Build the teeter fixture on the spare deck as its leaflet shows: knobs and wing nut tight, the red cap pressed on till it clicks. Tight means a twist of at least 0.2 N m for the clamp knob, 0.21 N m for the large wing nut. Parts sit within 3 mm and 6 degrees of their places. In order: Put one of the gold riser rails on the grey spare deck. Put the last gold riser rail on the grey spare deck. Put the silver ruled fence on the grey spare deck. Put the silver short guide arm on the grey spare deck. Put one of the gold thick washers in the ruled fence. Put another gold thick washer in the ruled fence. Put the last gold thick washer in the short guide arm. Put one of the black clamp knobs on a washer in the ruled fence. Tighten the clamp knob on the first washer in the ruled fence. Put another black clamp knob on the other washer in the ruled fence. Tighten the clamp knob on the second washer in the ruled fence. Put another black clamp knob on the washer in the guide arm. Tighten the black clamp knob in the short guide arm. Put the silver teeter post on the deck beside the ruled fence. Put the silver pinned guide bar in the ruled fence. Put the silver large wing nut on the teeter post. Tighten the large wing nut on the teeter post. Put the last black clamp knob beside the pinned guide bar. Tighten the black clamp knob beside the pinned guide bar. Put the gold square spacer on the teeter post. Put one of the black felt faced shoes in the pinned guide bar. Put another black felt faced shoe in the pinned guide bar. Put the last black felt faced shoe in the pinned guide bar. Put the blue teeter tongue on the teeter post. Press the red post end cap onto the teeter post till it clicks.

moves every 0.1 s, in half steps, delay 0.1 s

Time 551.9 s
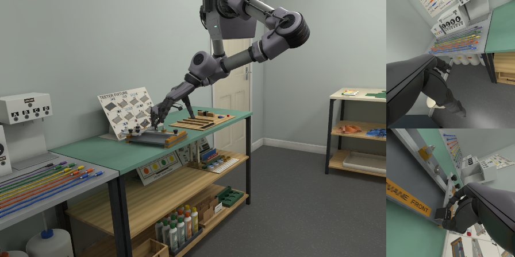C515 R435617722457587522439489422018t515523624i522568625m505545563r488543556l472540551e540539730 L483566536500600500598500517096t515512623i526395624m505394625r484394622l460398603e582493519

R496456500i500506500
R497468501i500501500m500499503r500499502l500499502
Ri500498500m500500506r500499505l500499504
Rm500500506r500499506l501498505
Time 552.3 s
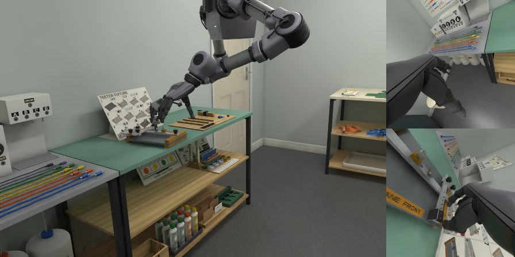C515 R435611722457587522439489422021t515523624i523574626m505544564r488542557l472539552e543537732 L483566536500600500598500517096t515512623i526395624m505394625r484394622l460398603e582493519

R500500500t500499500m500500506r500499505l500499505
Rm500500505r500499505
Rt500496501i500505501m500499507l500500502
Rt500486502i501515502m500502522l500500501
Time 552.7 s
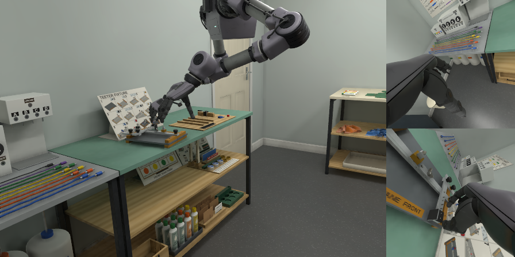C515 R435611722456587522439489422021t515522624i523571626m505544572r489540564l473538558e543537732 L483566536500600500598500517096t515512623i526395624m505394625r484394622l460398603e582493519

Rt500475500i503527500m500522543r500500501l500500501
Rt501471498i503527498m500555547r500500501l500500501
Rt501478497i502517497m500554531l500500501
Ri501509498m500538512
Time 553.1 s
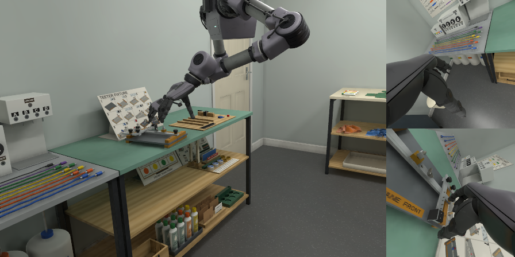C515 R435611722456587522439489422078t515495625i525600626m505576622r489540565l473538559e543537732 L483566536500600500598500517096t515512623i526395624m505394625r484394622l460398603e582493519

Rm500519500
hold
hold
hold
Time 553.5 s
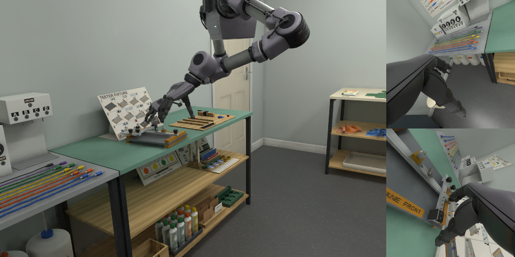C515 R435611722456587522439489422096t515488623i526605624m505606625r489540566l473538559e543537732 L483566536500600500598500517096t515512623i526395624m505394625r484394622l460398603e582493519

hold
R504498506500504500500t500503501i500498501m500499500
R522490529497524497500t500509501i499493501m500496500
R541480555496546494500t500512501i499490501m500492500
R551478564494554493500t500513500i499489500m500490500
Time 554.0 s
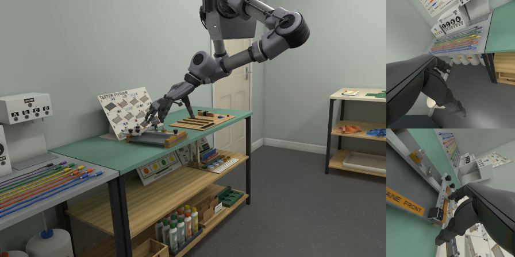C515 R436610725459588524433489427096t515491624i526603625m505605625r489540566l473538559e545536733 L483566536500600500598500517096t515512623i526395624m505394625r484394622l460398603e582493519

R549482563493554495500t499511500i499490500m500489500
R549488567493556495500t499511500i499490500m500489500
R553494569493558495500t500511500i499489500m500489500
R554498572493560497500t500511500i499489500m500489500
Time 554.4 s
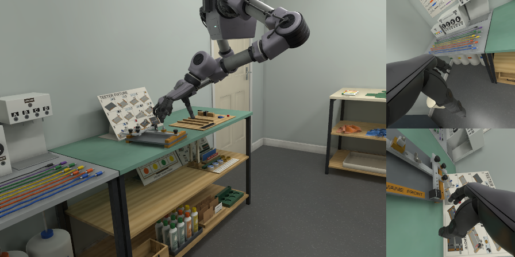C515 R448606739476591533409491460069t515506624i524589626m505592625r489540566l473538559e554531737 L483566536500600500598500517096t515512623i526395624m505394625r484394622l460398603e582493519

R556500577493564497500t500511500i499489500m500489500
R560498583492568499500t500503500i500495500m500489500
R561498586489570500500t500502500i500495500m500495500
R561500586489568500500t500502500m500495500
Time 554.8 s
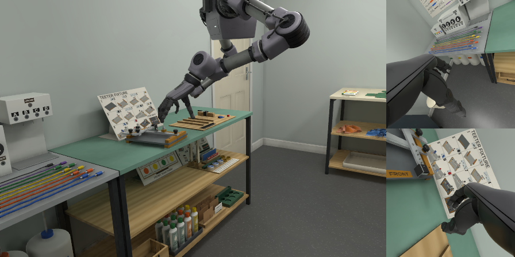C515 R461606756495594534401492506044t515518624i523576626m505579625r489540566l473538559e559524746 L483566536500600500598500517096t515512623i526395624m505394625r484394622l460398603e582493519

R563500586489568500500
R563500584490568502500i500498500
R565500587492570503500t500499500i500499500
R566500588491570505500t500501500i500501500
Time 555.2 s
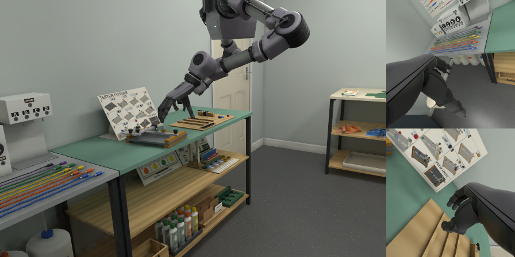C515 R475606774508597525416494554039t515519624i523574626m505574625r489540566l473538559e560516754 L483566536500600500598500517096t515512623i526395624m505394625r484394622l460398603e582493519

R566500588491570505500i500501500
R567500586491568505500
R567500586492570508500
R568500589494570508500i500499500
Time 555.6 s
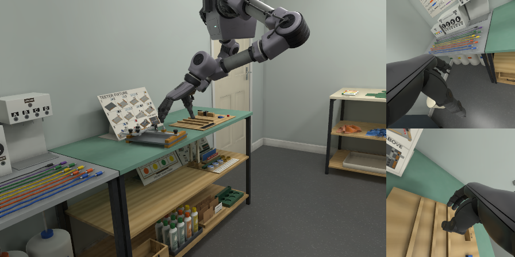C515 R489606792513598512453496588039t515520624i523574626m505574625r489540566l473538559e557507764 L483566536500600500598500517096t515512623i526395624m505394625r484394622l460398603e582493519

R567500586496570509500
R568500584498568510500
R568500584498568510500
R565498581499566508500
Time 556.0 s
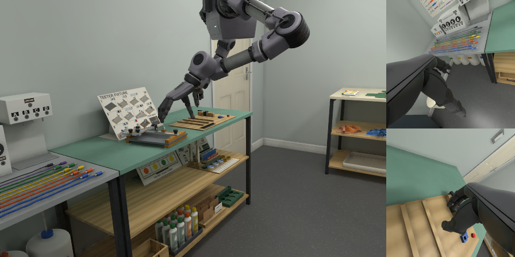C515 R504606810509600502503497600038t515520624i523573626m505574625r489540566l473538559e553498771 L483566536500600500598500517096t515512623i526395624m505394625r484394622l460398603e582493519

R559498574500560509500
R550500561501552507500
R540500548502542505500
R528498536501530503500
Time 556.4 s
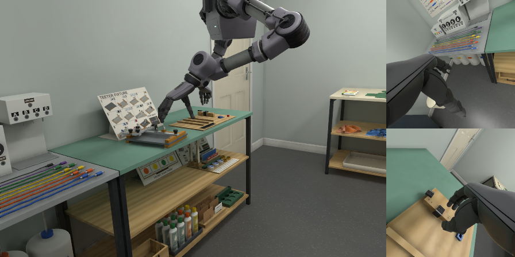C515 R516606826502600499547500589038t515520624i523573626m505574625r489540566l473538559e548495774 L483566536500600500598500517096t515512623i526395624m505394625r484394622l460398603e582493519

R516500518
R505500504500504500500
hold
hold
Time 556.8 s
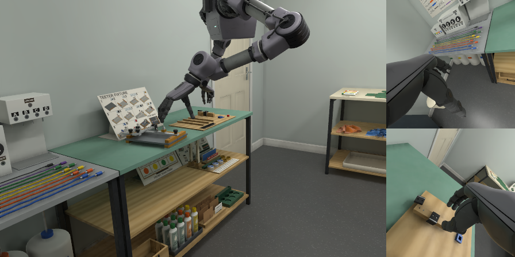C515 R520606831500600500558500581038t515520624i523573626m505574625r489540566l473538559e547496774 L483566536500600500598500517096t515512623i526395624m505394625r484394622l460398603e582493519

R492532508
R487566514
R490576507
R494564504
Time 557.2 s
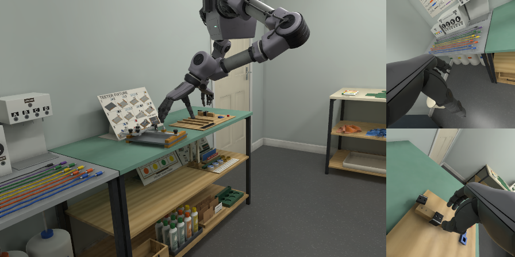C515 R519612833500600499558501581038t515520624i523573626m505574625r489540566l473538559e545507769 L483566536500600500598500517096t515512623i526395624m505394625r484394622l460398603e582493519

R497548501
R499536497
R500518500
hold
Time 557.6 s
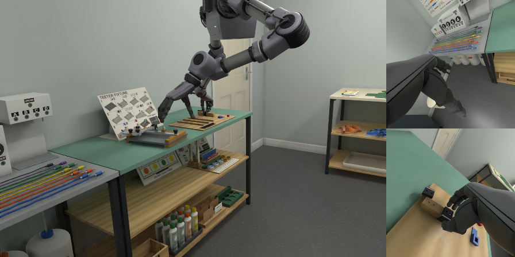C515 R518624833500600499558501581038t515520624i523573626m505574625r489540566l473538559e535521759 L483566536500600500598500517096t515512623i526395624m505394625r484394622l460398603e582493519

R500500500
hold
Rt500501500i500497500m500498500
Rt500505500i499494500m500495500
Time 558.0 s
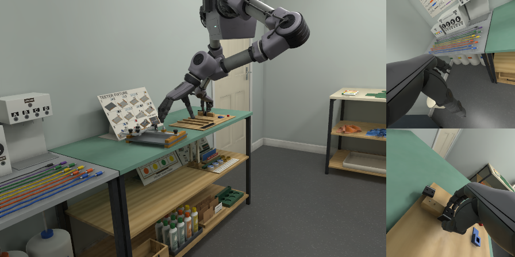C515 R518624833500600500558500581038t515520624i523573626m505574625r489540566l473538559e534522758 L483566536500600500598500517096t515512623i526395624m505394625r484394622l460398603e582493519

Rt500508500m500492500
Rt500510500i499494500m500495500
Rt500504500i499494500m500495500
Rt500503499i500497499m500498499
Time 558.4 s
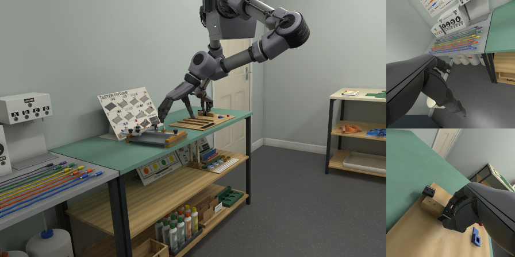C515 R518624833500600500558500581027t515525625i522568626m505568626r489540566l473538559e534522758 L483566536500600500598500517096t515512623i526395624m505394625r484394622l460398603e582493519

Rt501509497i500494498m500495498r500500498l500500498
Rt502517495i499492497m500493497r500500497
R500496500t502518495l500500497
R496466498502498501500i499491497m500492497r500500497
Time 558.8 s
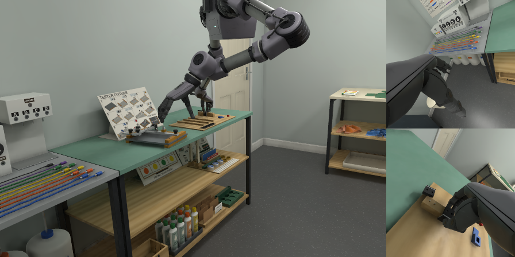C515 R518624833500600500558500581025t515526624i522566625m505567625r489540563l473538557e534522758 L483566536500600500598500517096t515512623i526395624m505394625r484394622l460398603e582493519

R493436495502496501500r500500497l500500498
R481424474501488498500l500500498
R460430447498478499500r500500497l500500498
R449436432497472501500
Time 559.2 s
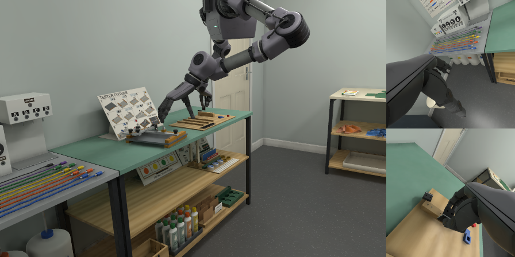C515 R515611829501600501553499585025t515526624i522566625m505567625r489540560l473538555e545508768 L483566536500600500598500517096t515512623i526395624m505394625r484394622l460398603e582493519

R447442427497470501500r500501497l500501498
R443464421496468498500
R437484414496466498500
R435496413497466501500r500501499l500501498
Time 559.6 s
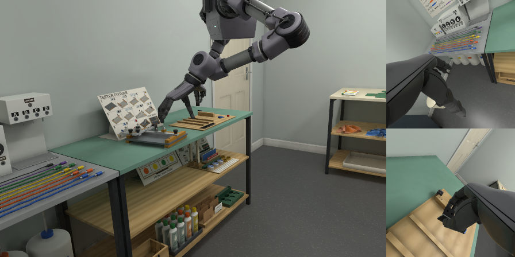C515 R503601813501600501532499595025t515526624i522566625m505567625r488541557l473539553e547491777 L483566536500600500598500517096t515512623i526395624m505394625r484394622l460398603e582493519

R435500413499464502500
R435500415500464500500
R435502413500464500500
R437502416499466502500
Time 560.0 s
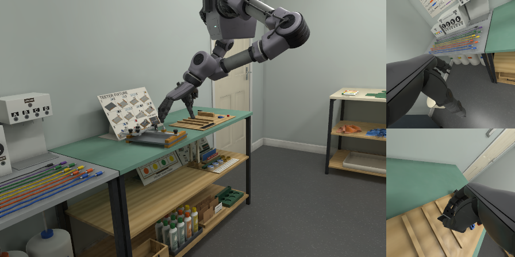C515 R489601794501600500506500600025t515526624i522566625m505567625r488542556l472540551e551499771 L483566536500600500598500517096t515512623i526395624m505394625r484394622l460398603e582493519

R435502413499464502500
R435500415500464500500
R435500413500464500500
R435500413499464502500
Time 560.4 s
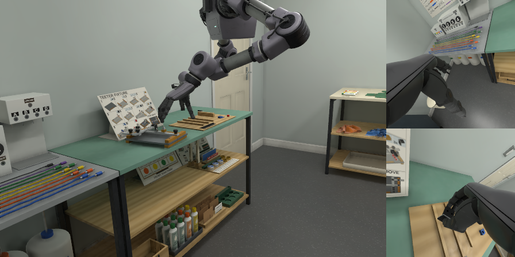C515 R475601776501600501480500598025t515526624i522566625m505567625r488542556l472540551e554515759 L483566536500600500598500517096t515512623i526395624m505394625r484394622l460398603e582493519

R437500416499466502500
R437500416497466501500
R435500413498464499500
R435500413500464500500
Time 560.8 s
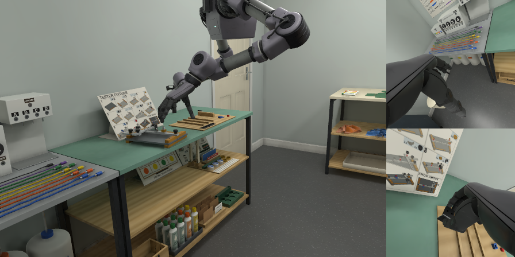C515 R461601757501600500455500589025t515526624i522566625m505567625r488542556l472540551e552529743 L483566536500600500598500517096t515512623i526395624m505394625r484394622l460398603e583493519

R437502416499466502500
R437502416499464502500
R438500416500464500500
R437500416500464500500
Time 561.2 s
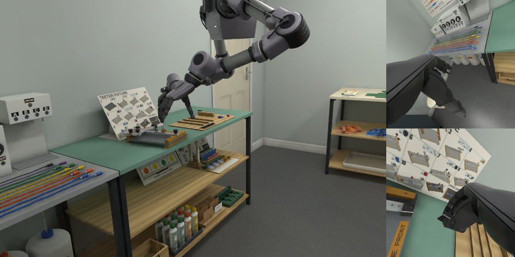C515 R447601739501600500433500574025t515526624i522566625m505567625r488542556l472540551e546539726 L483566536500600500598500517096t515512623i526395624m505394625r484394622l460398603e583493519

R437500416497466501500
R442500422497468501500
R451498433500472500500
R459500445500478500500
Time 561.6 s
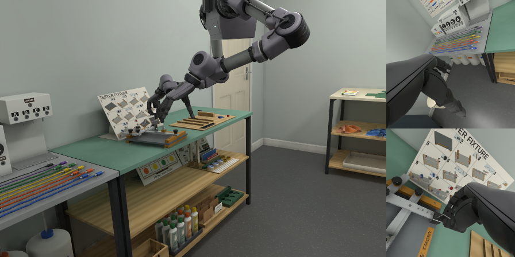C515 R434601721501600500417501555025t515526624i522566625m505567625r488542556l472540551e537544712 L483566536500600500598500517096t515512623i526395624m505394625r484394622l460398603e583493519

R466500457499482502500
R482500477
R495500491500496500500
hold
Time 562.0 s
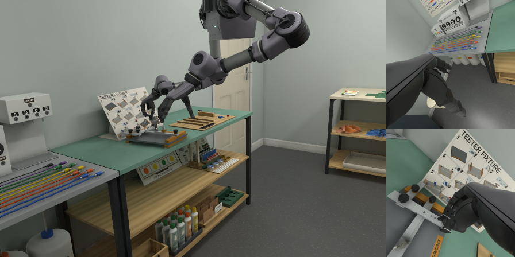C515 R428601713500600500411500546025t515526624i522566625m505567625r488542556l472540551e531546704 L483566536500600500598500517096t515512623i526395624m505394625r484394622l460398603e582493519

hold
R495526487
R490552474
R491560476
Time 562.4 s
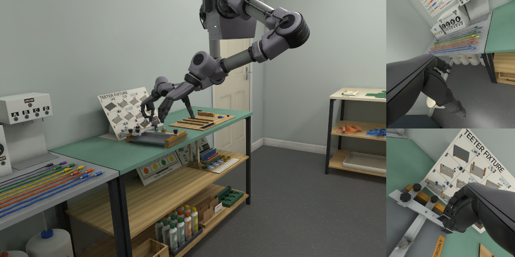C515 R427605712501600501411500545025t515526624i522566625m505567625r488542556l472540551e530546703 L483566536500600500598500517096t515512623i526395624m505394625r484394622l460398603e582493519

R496552489
R501538498
R503526499
R500514500
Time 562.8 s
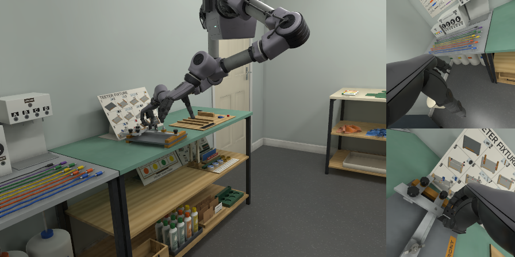C515 R427615709501600501411500545025t515526624i522566625m505567625r488542556l472540551e527546700 L483566536500600500598500517096t515512623i526395624m505394625r484394622l460398603e582493519

hold
hold
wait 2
R499500502
R498502504
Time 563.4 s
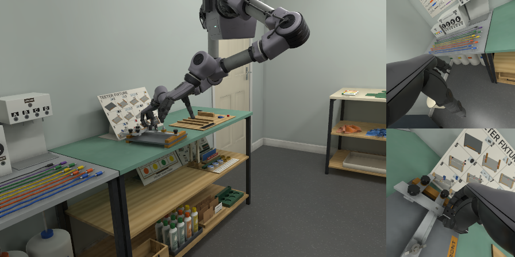C515 R427616709501600500411500545025t515526624i522566625m505567625r488542556l472540551e527546700 L483566536500600500598500517096t515512623i526395624m505394625r484394622l460398603e582493519

R499506502
R500510500
R500512500
R500512500
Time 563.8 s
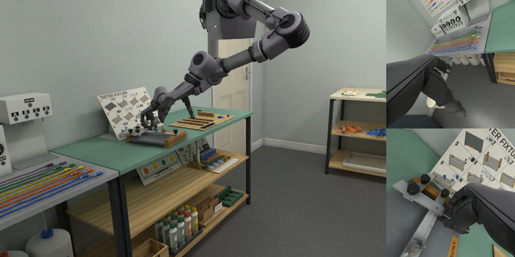C515 R426618710501600500411500545025t515526624i522566625m505567625r488542556l472540551e526546700 L483566536500600500598500517096t515512623i526395624m505394625r484394622l460398603e582493519

R500510500
hold
R500500500
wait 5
Rt501516496i499492499r500501499l500501500
R502500501t500508498i500496499m500496499
Rt500499500i500500499m500499500r500499500l500499500
Ri500500499m500501500r500499501l500499500
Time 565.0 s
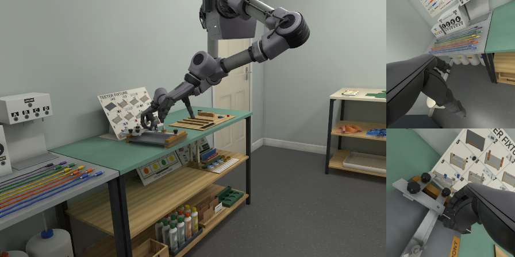C515 R426619710500600500411500545025t515526624i522566626m505567625r488543556l472540551e526546700 L483566536500600500598500517096t515512623i526395624m505394625r484394622l460398603e582493519

Ri500501500
Rt501500500m500501500
Rt500499500i500502500m500502500
Rt500496500i500503500m500504500
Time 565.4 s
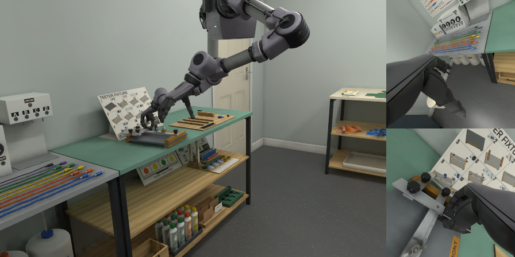C515 R426619710501600501411500545029t515524624i522568625m505568625r488542557l472539551e526546700 L483566536500600500598500517096t515512623i526395624m505394625r484394622l460398603e582493519

hold
Rt500498500i500503500r500499502l500500502
Rm500501500r500499505l500499504
R500490500i500502500m500501500r500498506l500499505
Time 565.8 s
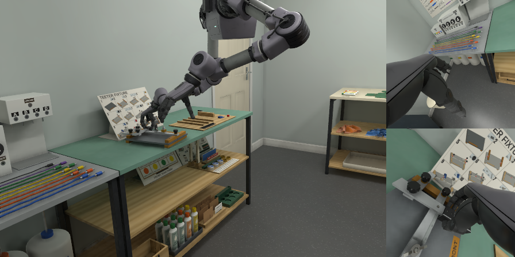C515 R426619710501600500411500545035t515521624i523571625m505572625r488541558l472539552e526546700 L483566536500600500598500517096t515512623i526395624m505394625r484394622l460398603e582493519

R500472500r500499506l500499505
R500452500r500499505l500499504
R500440500r500500503l500499503
R500450500
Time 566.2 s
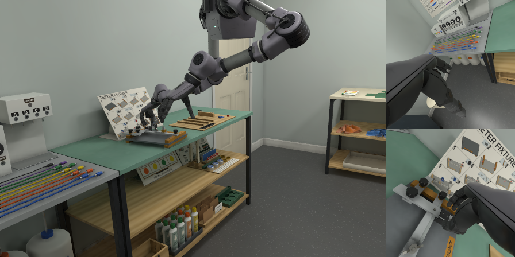C515 R426612710500600500411500545036t515521624i523573625m505573625r489540565l473538558e527546700 L483566536500600500598500517096t515512623i526395624m505394625r484394622l460398603e582493519

Rl500500501
hold
R498500499
hold
